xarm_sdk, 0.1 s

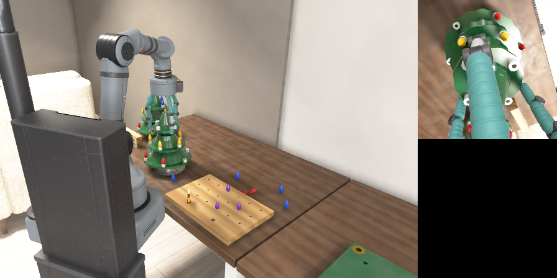R 466 74 178, 1 -1 -100, -98 21 -1, 107. Base. Camera -592 -503 664, 85 32 -41, 36 -93 1
arm.set_servo_cartesian([466.4, 73.9, 178.2, -179.6, -0.4, -102.0])
arm.set_gripper_position(713)
base.move(0.0, 0.0, 0.0)

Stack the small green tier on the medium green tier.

arm.set_servo_cartesian([466.4, 73.9, 174.2, -179.6, -0.4, -101.5])
arm.set_gripper_position(650)
